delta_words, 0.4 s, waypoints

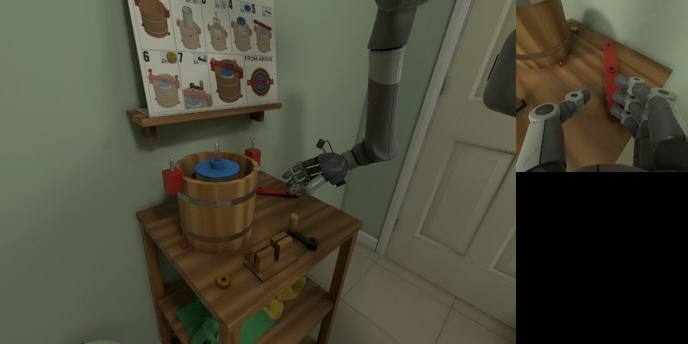R 136 385 731, -83 56 9, 12 2 99, 38, tips 0 -32 175, 30 29 178, 0 30 178, -30 28 177. Base. Camera 438, 2 42 91, 100 -5 0

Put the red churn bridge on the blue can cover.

R right 7 up 5 near 14 tipnear 1 open 1t500501500i500500500m500500500r500496500 B500500500
